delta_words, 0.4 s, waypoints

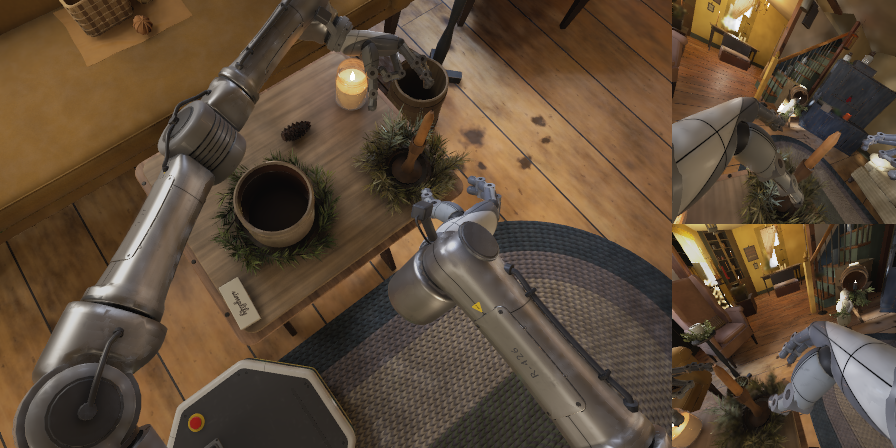R 203 595 254, -11 64 76, 99 0 14, 62, tips 12 12 134, 25 89 135, 7 90 135, -11 44 71. L 136 638 479, 40 41 -82, -91 7 -41, 104, tips 9 9 133, 26 -111 135, 7 -111 136, -11 -43 71. Camera 1498, 2 95 31, 100 -2 0

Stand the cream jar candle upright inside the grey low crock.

R right 6 up 18 near 31 tipaway 0 close 1t500500500i500499500m500500500r500500499 L left 18 down 13 away 25 tipaway 17 cw 3 tipleft 5t500500501i500500500m500500500r500500500
